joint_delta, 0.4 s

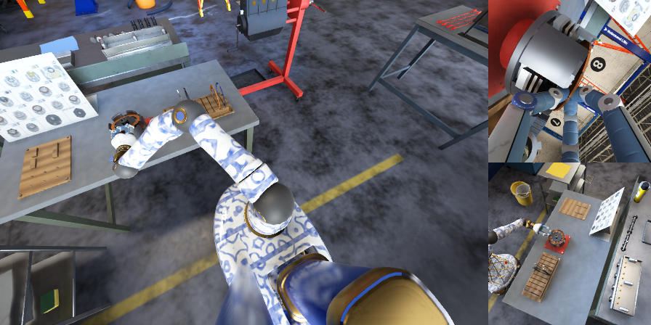R joints -14 71 52 87 34 -82 -56, 662 379 116, 98 -1 -19, 19 -1 98, 0, tips 0 -8 146, 5 4 146, -5 5 145. Torso joints 534. Base. Camera -2 123 689, 42 -21 -88, -45 -89 0

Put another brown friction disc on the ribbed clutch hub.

R544475589469679591360504t500497500i503502500m497502500 T499
